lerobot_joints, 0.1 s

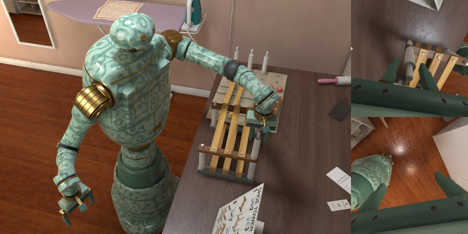R joints -24 11 56 133 141 165 74, 139 -479 120, 0 0 -100, 0 -100 0, 110. L joints 83 14 -60 66 118 -137 27, 582 117 295, 1 -1 -100, -93 -36 0, 45. Torso joints 352. Base. Camera 888 -794 1305, -45 56 -70, 80 60 -3
{"right_j1.pos": -24.0, "right_j2.pos": 11.3, "right_j3.pos": 55.7, "right_j4.pos": 133.0, "right_j5.pos": 140.5, "right_j6.pos": 164.7, "right_j7.pos": 73.6, "right_grip.pos": 100, "left_j1.pos": 83.1, "left_j2.pos": 14.2, "left_j3.pos": -60.1, "left_j4.pos": 65.7, "left_j5.pos": 118.1, "left_j6.pos": -137.0, "left_j7.pos": 27.0, "left_grip.pos": 41, "t1.pos": 352.4, "forward.pos": 0.0, "left.pos": 0.0, "turn_left.pos": 0.0}

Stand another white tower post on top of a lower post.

{"right_j1.pos": -24.1, "right_j2.pos": 11.3, "right_j3.pos": 55.7, "right_j4.pos": 133.1, "right_j5.pos": 140.5, "right_j6.pos": 164.7, "right_j7.pos": 73.7, "right_grip.pos": 100, "left_j1.pos": 85.6, "left_j2.pos": 21.0, "left_j3.pos": -62.0, "left_j4.pos": 72.5, "left_j5.pos": 126.4, "left_j6.pos": -140.0, "left_j7.pos": 31.0, "left_grip.pos": 41, "t1.pos": 352.4, "forward.pos": 0.0, "left.pos": 0.0, "turn_left.pos": 0.0}
